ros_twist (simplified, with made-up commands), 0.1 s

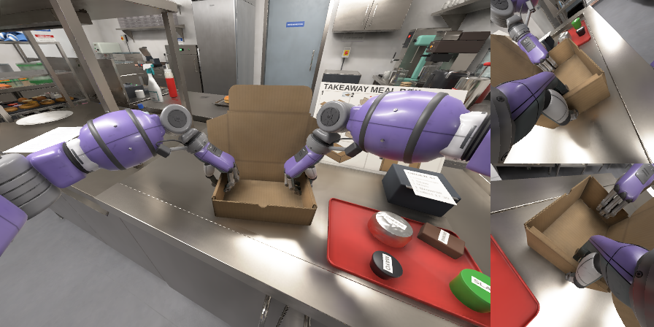R 572 -73 922, 9 -31 -95, -17 93 -32, 4, tips 16 38 123, 21 58 124, 4 57 124, -12 54 119. L 521 164 929, -1 0 -100, -11 99 0, 5, tips 15 -39 122, 20 -58 123, 5 -59 123, -13 -63 120. Base. Head 13 36. Camera 188 19 1271, 79 18 -58, 22 -98 0

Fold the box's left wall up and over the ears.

right_twist: {linear: {x: 0.000, y: 0.000, z: 0.000}, angular: {x: 0.10, y: 0.01, z: 0.01}}
right_gripper: {position: 0.000}
right_thumb: {thumb_x: 0.000, thumb_y: 0.000, thumb_z: 0.000}
right_index: {index_x: 0.000, index_y: 0.000, index_z: 0.000}
right_middle: {middle_x: 0.000, middle_y: 0.000, middle_z: 0.000}
right_ring: {ring_x: 0.000, ring_y: 0.000, ring_z: 0.000}
left_twist: {linear: {x: 0.000, y: 0.000, z: 0.000}, angular: {x: 0.00, y: 0.00, z: 0.00}}
left_gripper: {position: 0.000}
left_thumb: {thumb_x: 0.005, thumb_y: -0.013, thumb_z: -0.010}
left_index: {index_x: 0.000, index_y: 0.000, index_z: 0.000}
left_middle: {middle_x: -0.003, middle_y: 0.020, middle_z: -0.001}
left_ring: {ring_x: 0.000, ring_y: 0.000, ring_z: 0.000}
cmd_vel: {linear: {x: 0.000, y: 0.000}, angular: {z: 0.00}}
head: {pan: 0.00, tilt: 0.00}
